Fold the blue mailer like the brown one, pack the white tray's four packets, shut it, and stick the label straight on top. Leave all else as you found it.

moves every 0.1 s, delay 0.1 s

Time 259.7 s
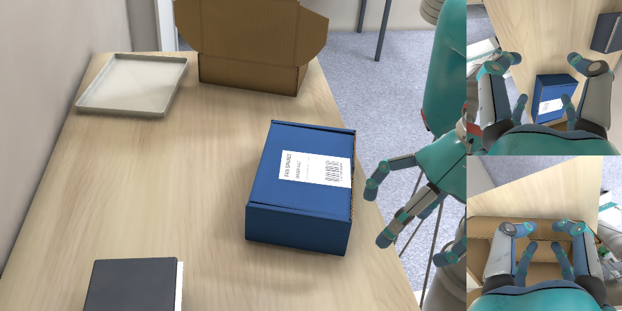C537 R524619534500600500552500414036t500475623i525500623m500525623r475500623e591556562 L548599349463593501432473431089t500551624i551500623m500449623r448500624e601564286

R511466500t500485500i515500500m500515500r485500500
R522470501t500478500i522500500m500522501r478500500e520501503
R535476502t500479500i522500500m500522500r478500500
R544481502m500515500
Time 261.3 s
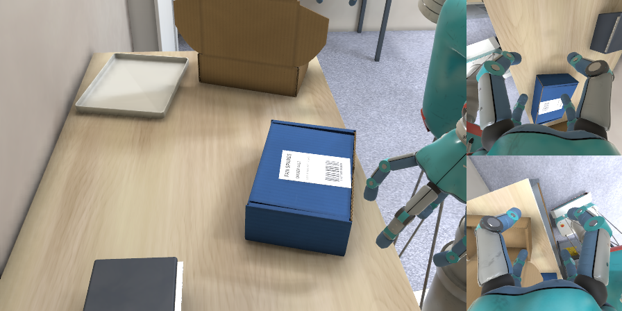C537 R559596536500600499551499414090t500448624i552500623m500551623r448500623e625559562 L548599349462593501432473431089t500551624i551500623m500449623r448500624e601564286

hold
hold
hold
hold
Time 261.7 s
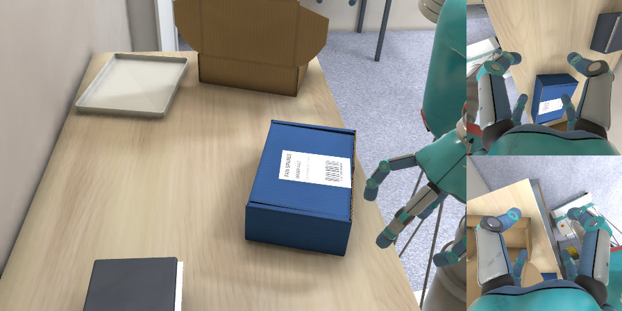C537 R559596536500600499551499414090t500448624i552500623m500551623r448500623e625559562 L548599349462593501432473431089t500551624i551500623m500449623r448500624e601564286

hold
hold
hold
hold
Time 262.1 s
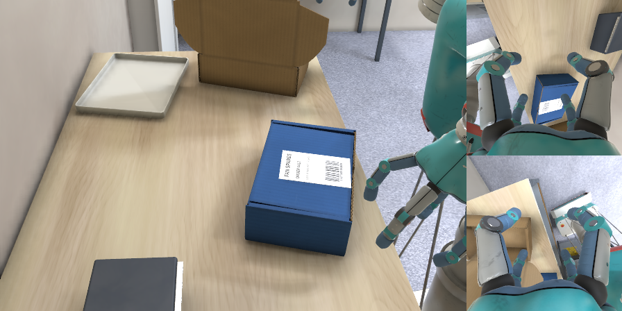C537 R559596536500600499551499414090t500448624i552500623m500551623r448500623e625559562 L548599349462593501432473431089t500551624i551500623m500449623r448500624e601564286

done
